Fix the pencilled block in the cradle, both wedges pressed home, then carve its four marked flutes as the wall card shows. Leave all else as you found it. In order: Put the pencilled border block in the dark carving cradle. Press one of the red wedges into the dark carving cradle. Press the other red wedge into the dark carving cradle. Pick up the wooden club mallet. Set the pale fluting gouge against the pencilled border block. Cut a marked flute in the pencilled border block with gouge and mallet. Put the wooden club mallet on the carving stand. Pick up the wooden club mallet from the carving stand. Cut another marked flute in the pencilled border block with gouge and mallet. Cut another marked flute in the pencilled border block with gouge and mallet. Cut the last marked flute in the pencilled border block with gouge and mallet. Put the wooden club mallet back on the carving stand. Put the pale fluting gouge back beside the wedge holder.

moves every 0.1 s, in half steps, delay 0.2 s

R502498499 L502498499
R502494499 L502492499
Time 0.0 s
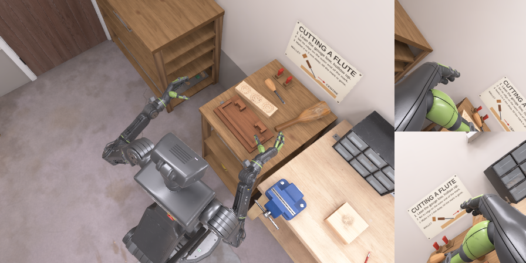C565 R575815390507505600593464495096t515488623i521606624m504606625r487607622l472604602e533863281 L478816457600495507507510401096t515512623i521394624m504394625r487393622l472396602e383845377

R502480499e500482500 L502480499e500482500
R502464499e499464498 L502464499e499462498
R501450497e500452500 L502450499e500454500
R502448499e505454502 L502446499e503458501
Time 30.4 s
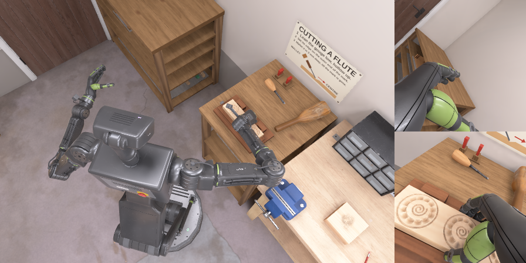C565 R550848428482596520577501564063t515504624i522582625m504582625r488582622l472584610e566778333 L379798465587495549550510414096t515512623i521394624m504394625r487393622l472396602e328826351

hold
R499502498t501531497i499484498m500491499r500496499
Rt500499500i500499500m500499500r500499500
Rt500498500i500502500m500502500r500502500l500502500
Rt500497500i501504500m500504500r500504500
R496500497t499492499i500511500m500512500r500512500l500507498
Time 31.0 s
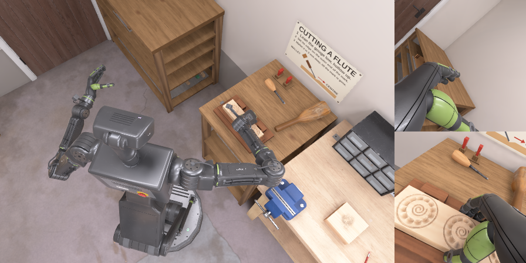C565 R550848428482596521577501564066t516502624i521583625m504583626r488582622l472584610e566778333 L379798465587495549550510414096t515512623i521394624m504394625r487393622l472396602e328826351

Rt499494499i500511500m500510500r500509500l501505499
R499498498t499498500i499504500m500504500
Rt499502501l500502499
Rt499504501l499503499
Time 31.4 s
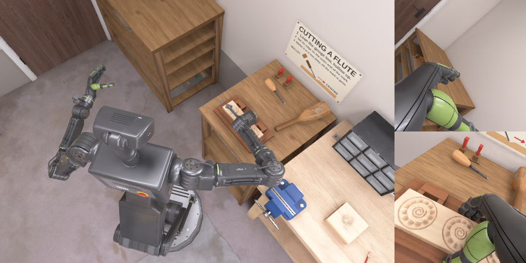C565 R549848428483596521577500564083t515496624i522594626m504594626r487593622l473591608e566778333 L379798465587495549550510414096t515512623i521394624m504394625r487393622l472396602e328826351

Rt500505501
R500498500500502500500t500506500
hold
Rt500504500
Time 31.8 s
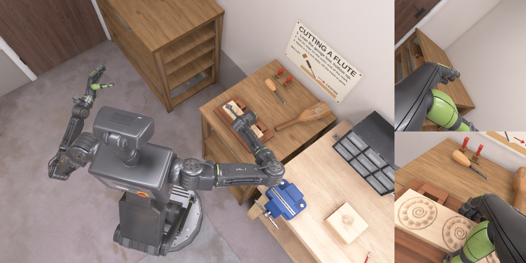C565 R549848428483596521577500564080t515498625i521593626m504593626r487593622l472594608e566778333 L379798465587495549550510414096t515512623i521394624m504394625r487393622l472396602e328826351

R499500498t499503500
R495498496
R492498493
R488498491
R488496491
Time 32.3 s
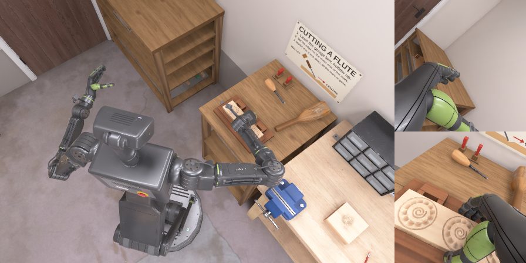C565 R549848428483596521578501563075t515503624i521593626m504593626r487593622l472594607e566778333 L379798465587495549550510414096t515512623i521394624m504394625r487393622l472396602e328826351

R494492494t500499500
R499480498t500511500i500501500m501500500r500489500l500489502
R504462503500504500500t501514500i500494501m501496500r500495500l500496501
R505448504500514500500t502532496i499482500m500490499l500499500
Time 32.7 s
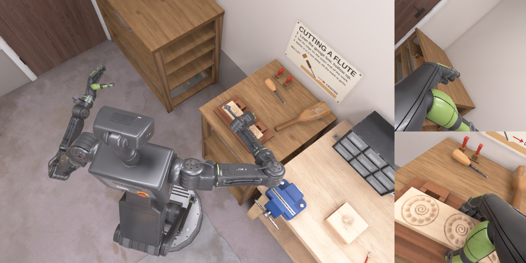C565 R547847426483596521578501563075t514504624i521593626m504593626r487593622l472594607e566778332 L379798465587495549550510414096t515512623i521394624m504394625r487393622l472396602e328826351

R507438505500524500500t504540489i499473498m500485498r500494500l501500500
R508432507500530500500t504536486i500475495m500483497l500493500
R509428509500534500500t498478504i501504500m500497501r500494500l500494500
R507436508500532500500l500496500
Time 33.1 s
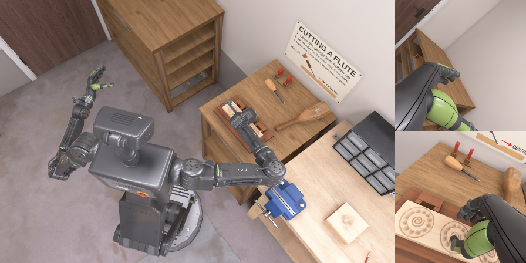C565 R549837427485596522583501555028t517536621i520575626m504583625r487586622l472589609e566776333 L379798465587495549550510414096t515512623i521394624m504394625r487393622l472396602e328826351

R505450504500524500500
R504468503500514500500m500501500
R502484499500506500500
hold
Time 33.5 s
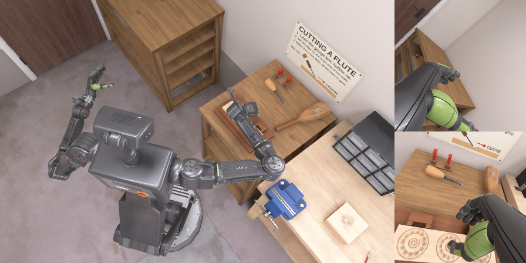C565 R551824429490596525593500536046t515518625i521578626m504579626r487581622l473582609e566775338 L379798465587495549550510414096t515512623i521394624m504394625r487393622l472396602e328826351

hold
hold
B502500500
B509502501
R500500500 B519504503
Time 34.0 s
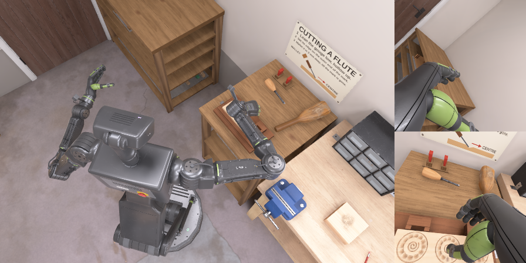C565 R551823429491596525594500533050t515515625i521579626m504579625r487581622l473582609e566775339 L379798465587495549550510414096t515512623i521394624m504394625r487393622l472396602e328826351

B529506505
B539507506
B546509507
R498500505 B552510508
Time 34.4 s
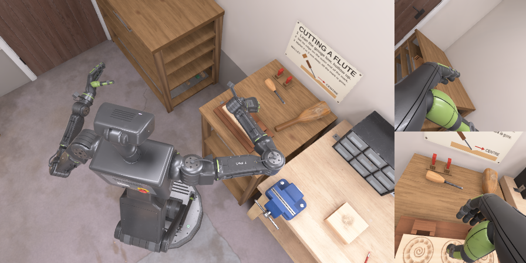C565 R551822436491596526594500534050t515515625i521579626m504579625r487581622l473582609e566775347 L378797470586495550550511414096t515512623i521394624m504394625r487393622l472396602e329826358

B556511509
B558511510
B559512510
B558512509
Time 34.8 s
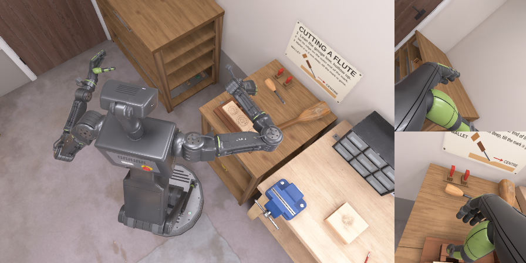C565 R550823462490596525593500536050t515515625i521579626m504579625r487581622l473582609e567775372 L376798493585495552552510415096t515512623i521394624m504394625r487393622l472396602e330826377

B556511508
B551510508
B544508508
B537507506
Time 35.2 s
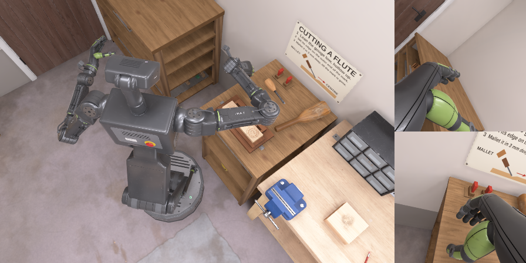C565 R548823492489596524592500539050t515515625i521579626m504579625r487581622l473582609e567775402 L373798517584495554555510417096t515512623i521394624m504394625r487393622l472396602e330826400

B528505504
B519504503
B508502502
hold
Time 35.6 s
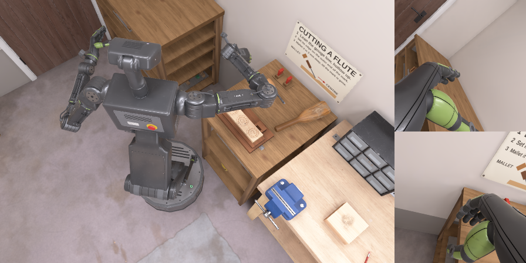C565 R546823510489596524592500540050t515515625i521579626m504579625r487581622l473582609e567774420 L371798533583495556556510418096t515512623i521394624m504394625r487393622l472396602e329826414

hold
hold
hold
hold
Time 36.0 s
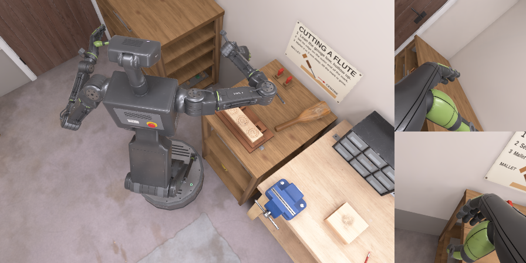C565 R545822512489596524591500541050t515515625i521579626m504579625r487581622l473582609e567774423 L370797534583495556556510418096t515512623i521394624m504394625r487393622l472396602e329826416

hold
hold
hold
R507498496500506500500t500505500i500496500m500496500r500496500l500496500
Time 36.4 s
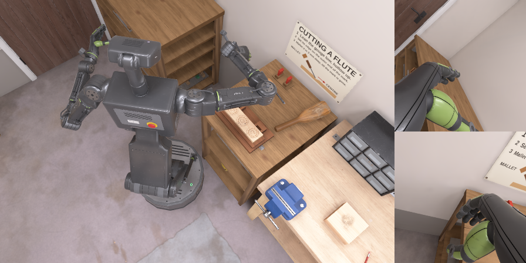C565 R545823513489596524591500541050t515515625i521579626m504579625r487581622l473582609e567775423 L371798534583495556556510418096t515512623i521394624m504394625r487393622l472396602e330826417

R519500497500512500500t500506500i500495500m500495500r500489500l500495500
R535500497502522499500t500506500i500494500m500495500r500495500l500495500
R550502496502532499500t500505500i500494500m500495500r500494500l500495500
R559502496500540500500t500504500i500495500m500495500l500495500
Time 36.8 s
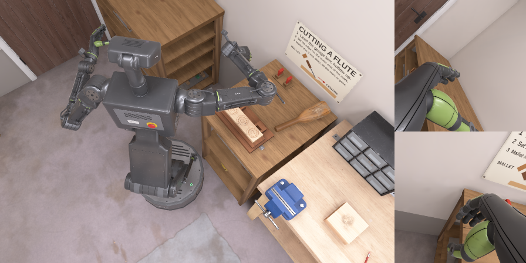C565 R547823512490596525593501537043t515518625i521576626m504576625r487576622l473578609e567775424 L370798534583495556556510418096t515512623i521394624m504394625r487393622l472396602e330826417

R567504493500544500500t501513497i500493498m500496499
R570504494502546499500t500502499i500498500m500499500
R570504494502546499500i500501500m500499500
R568504495502546499500t500495501
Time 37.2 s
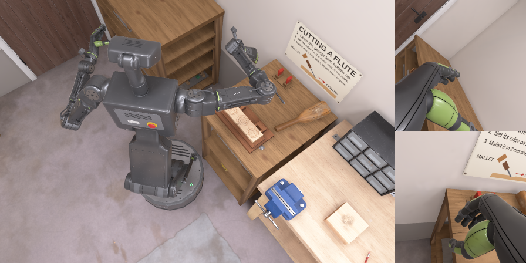C565 R560824512497596527600500510028t515526624i521568625m504570625r487570622l473572609e566776425 L371798534583495556556510418096t515512623i521394624m504394625r487393622l472396602e330826417

R570504494502546499500
R567502493502544499500e492500527
R563502495500544500500e490500528
R563504495499544498500e487504534
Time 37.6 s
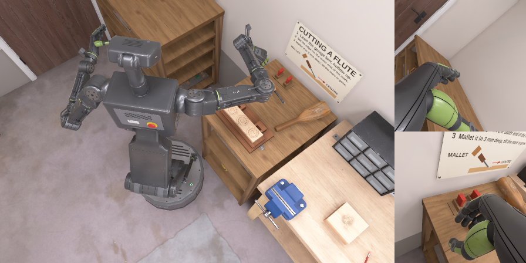C565 R576825511507596527597500476030t515524624i521569625m504569625r487570622l473572609e565777429 L371798534582495556556510418096t515512623i521394624m504394625r487393622l472396602e330826417

R565508494501544497500e485506540
R563510495502542499500
R560514497502538499500
R553518497502534499500
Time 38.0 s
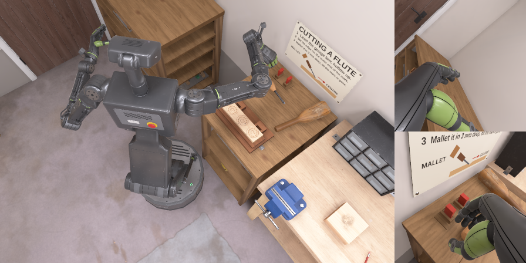C565 R590827511516596524584500445030t515524624i521569625m504569625r487570622l473572609e563778436 L371798534582495556556510418096t515512623i521394624m504394625r487393622l472396602e330826416

R544518497501530497500
R532512496501522497500
R519506497500514500500
R507502496500506500500
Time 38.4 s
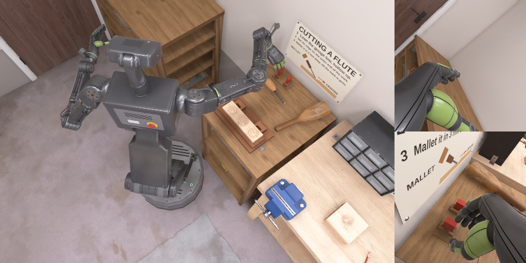C565 R602831510522596519567500426030t515524624i521569625m504569625r487570622l473572609e558780445 L371798534582495556557510418096t515512623i521394624m504394625r487393622l472396602e330826416

R501498497
hold
hold
R503500496
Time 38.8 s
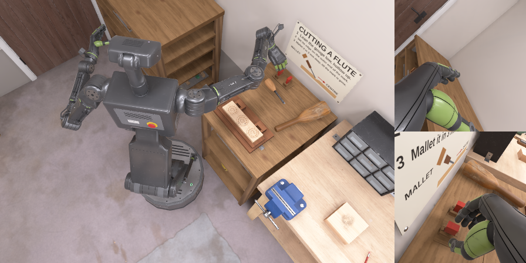C565 R605832510523596518562500422030t515524624i521569625m504569625r487570622l473572609e556780448 L371798534582495556556510418096t515512623i521394624m504394625r487393622l472396602e330826416

R506506494499500498500
R510514490495502496500
R514520488494500494500
R517524486495500496500
R517528484495500496500
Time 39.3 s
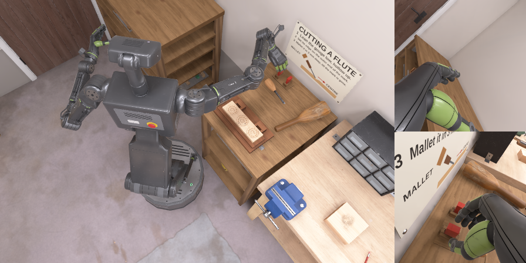C565 R607834509524596516562498421030t515524624i521569625m504569625r487570622l473572609e556781448 L371798534583495556556510418096t515512623i521394624m504394625r487393622l472396602e330826416

R512528489495500496500
R507526492
R503522496
R499518498
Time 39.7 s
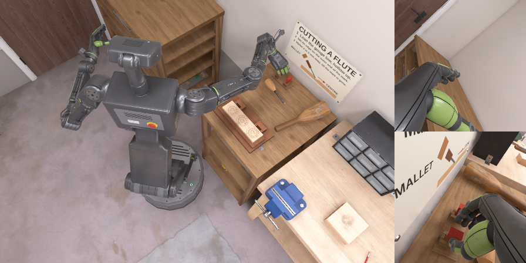C565 R610841507527595513562493422030t515524624i521569625m504569625r487570622l473572609e555784449 L371798534583495556556510418096t515512623i521394624m504394625r487393622l472396602e330826416

R497512499
R499506498
hold
hold
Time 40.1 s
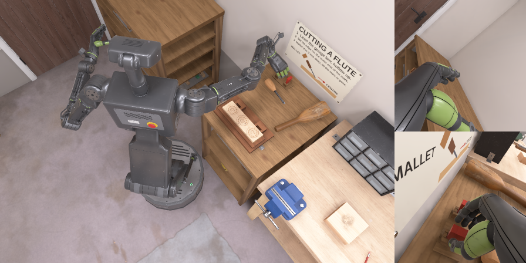C565 R611845506528595513562492422030t515524624i521569625m504569625r487570622l473572609e553786450 L371798534583495556556510418096t515512623i521394624m504394625r487393622l472396602e330826416

hold
Rt500505500i500496500m500496500r500494500l500495500
hold
Rt500505500i500496500m500495500r500494499l500495500
Rt500504500i500496500m500495500r500494499l500495500
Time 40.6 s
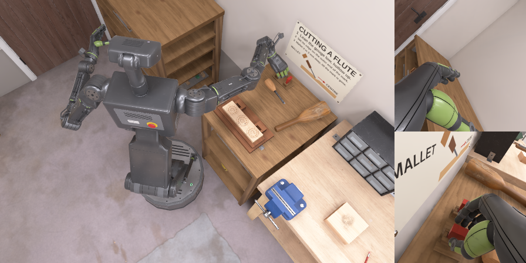C565 R611846506528595513562493422025t515527624i521567625m504567625r487566622l473569609e553786450 L371798534583495556556510418096t515512623i521394624m504394625r487393622l472396602e330826416

Rt500504500i500496500m500496500r500494500l500495500
Rt500504500i500496500m500495500l500495500
Rt500504500i500496500m500495500r500495500l500495500
Rt500504500i500496500m500495500r500495500l500495500
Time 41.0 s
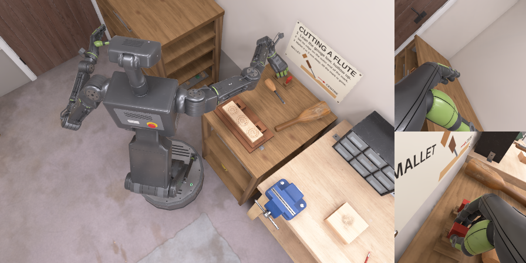C565 R611845506528595513562493422015t515532624i521562625m504561625r487559622l473563609e553786450 L371798534583495556556510418096t515512623i521394624m504394625r487393622l472396602e330826416

Rt500509498i499496499m500498499r500498500
Rt503529487i499486494m500494496
Rt506545473i499477488m500488493
Rt508547468i499473486m501485492
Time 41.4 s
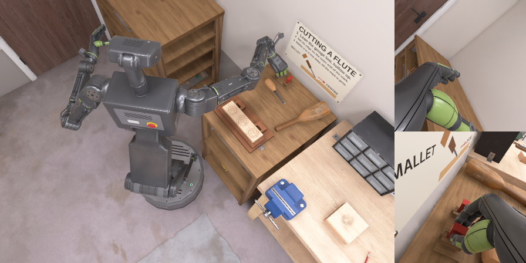C565 R611845506528595513562493422010t515534625i521560625m504559625r487555622l473557609e553786450 L371798534583495556556510418096t515512623i521394624m504394625r487393622l472396602e330826416

Rt507545470i500470485m501483492r500499500l499499500
Rt507543472
Rt506543472
hold
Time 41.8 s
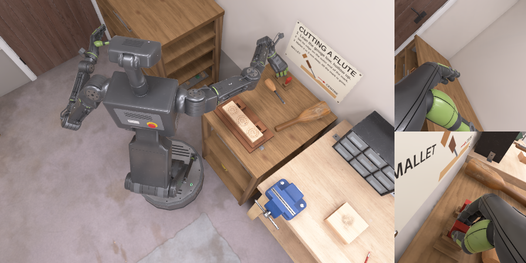C565 R611846506528595513562492422007t516539623i520562625m502559625r487555622l472557609e553786450 L371798534583495556556510418096t515512623i521394624m504394625r487393622l472396602e330826416

hold
R496492497
R496486497
R499476498500500500500
R496466497500498500500t505543472m504483491
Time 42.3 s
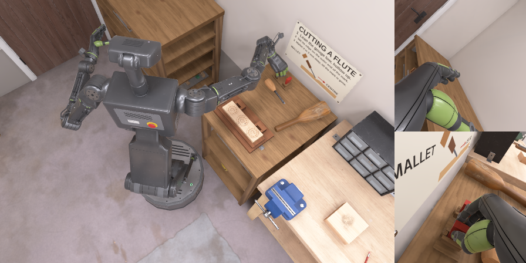C565 R611845506528595513562492422007t516538623i520562625m501559625r487554622l472556609e554786450 L371798534583495556556510418096t515512623i521394624m504394625r487393622l472396602e330826416

R489454497498492501500
R482444496496486500500e523472472
R475442495496478500500e528466460
R465446494496472500500t504543472i499468484m505483491e529474453
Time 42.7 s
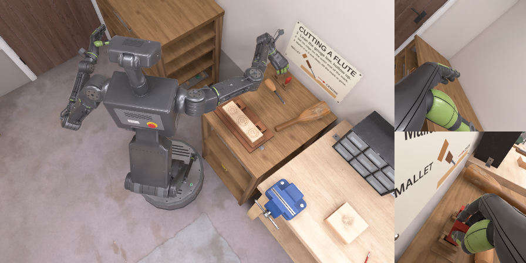C565 R609837506527595513565492424007t516538623i520562625m500558625r487554622l472556609e556783447 L371798534583495556556510418096t515512623i521394624m504394625r487393622l472396602e330826416

R457458491494464501500
R451470493492458502500
R446484493492456502500
R443492492492454502500t503543472i498469484m505482490
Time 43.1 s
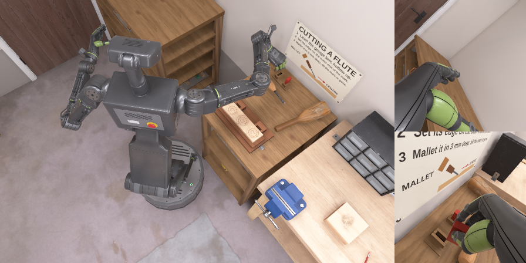C565 R601827505524596515580489442007t516538623i521561625m500558625r487554622l472556609e562778438 L371798534583495556556510418096t515512623i521394624m504394625r487393622l472396602e329826416

R446494493492454502500
R448494492492456502500
R448492492492456502500m499481491
R446492493492452502500t508542473i498472486m497480490
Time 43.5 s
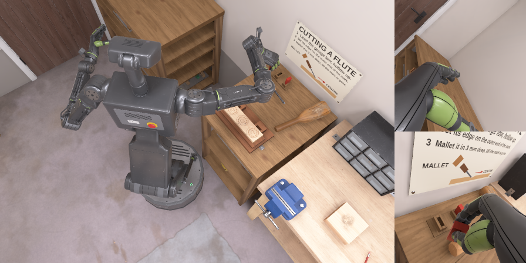C565 R590826504518597516595487472007t513538623i522560625m507561626r487554622l472556609e566776427 L371798534583495556556510418096t515512623i521394624m504394625r487393622l472396602e330826417

R443492492492452502500t514541474m496478488
R443494492492452502500t525535479i498482490m496476487r502488495
R443494492490452503500t528535479i499485492m501473485
R444492494490454503500t530537477i499483490m504473484r502489495
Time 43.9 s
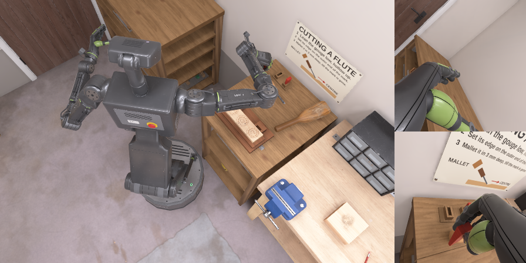C565 R578825502511598515599488507000t495544618i521551623m502564628r486557623l472556609e568774419 L371798534583495556556510418096t515512623i521394624m504394625r487393622l472396602e330826417

R443492495492452502500t530537476i498482490r501492496
R444494494492452502500
R451494493492458502500t531538475r502494497
R456494494494464501500
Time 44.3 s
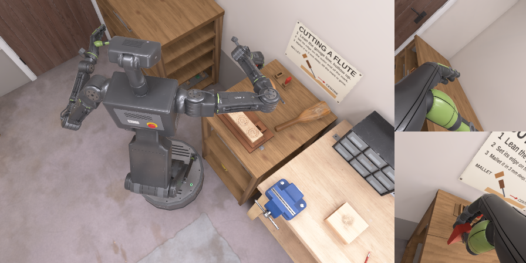C565 R566824501505599511590491542000t498543618i520553623m504564628r486554622l472556609e569772413 L371798534583495556556510418096t515512623i521394624m504394625r487393622l472396602e330826417

R468496495496474500500
R478496498498482501500i499480489m501472483r501492496
R490496499
Rt529539474i499478488m501471482
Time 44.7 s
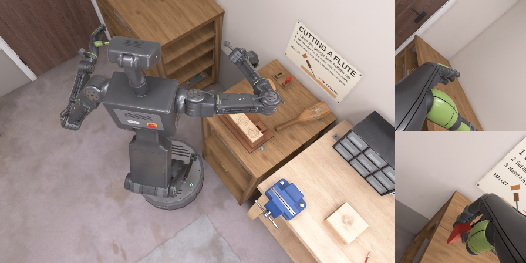C565 R557823499503600508577493563001t499543619i520554624m505564628r487554622l472556609e569771409 L371798534583495556556510418096t515512623i521394624m504394625r487393622l472396602e330826417

R499498498498500501500m501472482r501500501
hold
R500498500500500500500t529539473m501471482r500502501
hold
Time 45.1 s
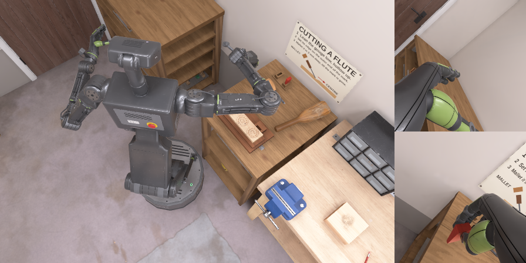C565 R556823499502600507576494565001t499543619i521554624m505564627r488548619l472556609e569771409 L371798534583495556556510418096t515512623i521394624m504394625r487393622l472396602e330826417

B493500499
B481501498
B466502498
B455502497
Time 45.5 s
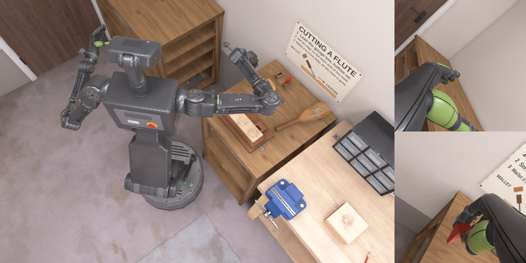C565 R557823499502600507576494565001t499543619i521554624m505564628r488549619l472556609e569771408 L371798534583495556556510418096t515512623i521394624m504394625r487393622l472396602e329826416

Rt529540473i499479489 B446502496
B442502495
B441503495
B444503496
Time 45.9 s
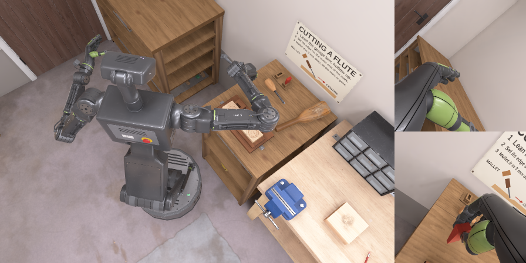C565 R553822476502600507577494564001t500543619i521555624m505564628r488549619l472556609e565771388 L367797513583495555555510417096t515512623i521394624m504394625r487393622l472396602e325826398

B452502496
B460501497
B472501498
B485501499
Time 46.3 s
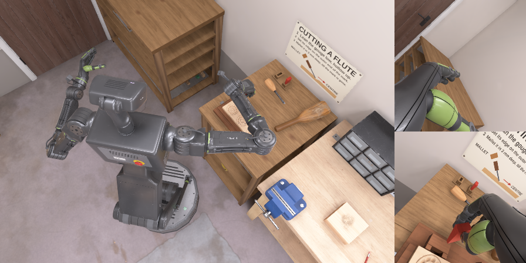C565 R548822452502600508577494563001t500543619i521555624m505564628r488549619l472556609e559771364 L363797491584495554554510417096t515512623i521394624m504394625r487393622l472396602e320826378

hold
hold
Rt529540472m501472483
hold
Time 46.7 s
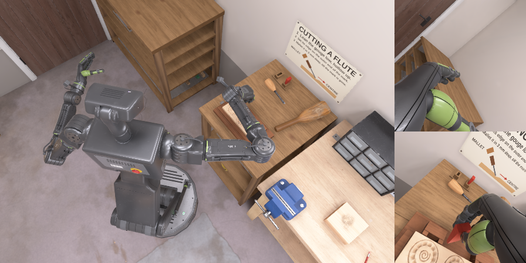C565 R547823447502600507578494563001t500543619i521555624m505564628r488549619l472556609e557771356 L362797486584495554554510417096t515512623i521394624m504394625r487393622l472396602e319827371

hold
hold
hold
hold
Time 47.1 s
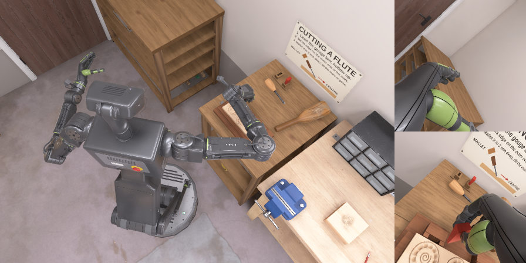C565 R548823447502600507578494563001t500543619i521555624m504564628r488549619l472556609e557771356 L363798487584495554554510417096t515512623i521394624m504394625r487393622l472396602e318826371

hold
R498500501502504499500
R496500500501508497500
R494504501502514495500
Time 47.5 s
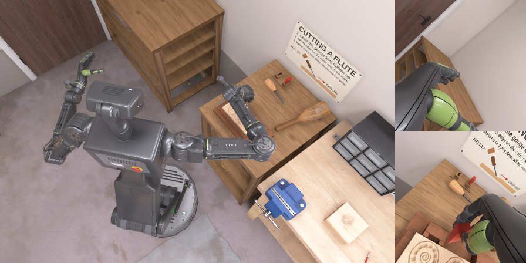C565 R548823447502600507578494562001t500543619i521555624m504564628r488549619l472556609e557771356 L363798487584495554554510417096t515512623i521394624m504394625r487393622l472396602e318826371

R492506507502518492500
R490512507504526491500
R489514508505532488500
R487512509507532487500
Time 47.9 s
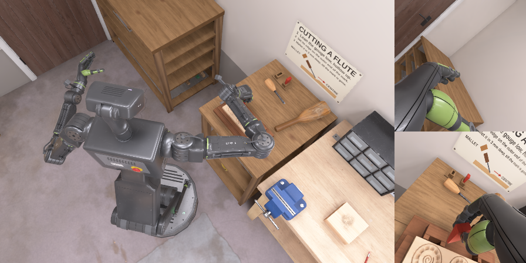C565 R547824448507599508584489553001t500543619i521555624m504564628r488549619l472556609e557773360 L363798487584495554554510417096t515512623i521394624m504394625r487393622l472396602e318826371

R488512511507530487500
R490512510505530488500
R489512508505532488500
R489512508505530488500
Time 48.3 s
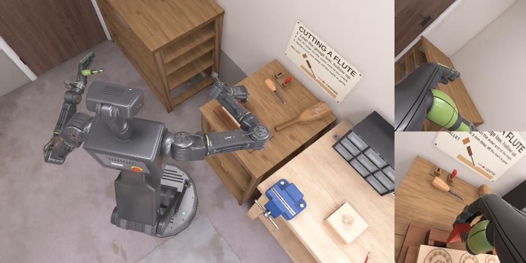C565 R545827451518598510593480531001t500543619i521555624m504564628r488549619l472556609e555778372 L363798487584495554554510417096t515512623i521394624m504394625r487393622l472396602e318826371

R490514507503526489500
R491514505502520492500
R495512503502514495500
R497508499
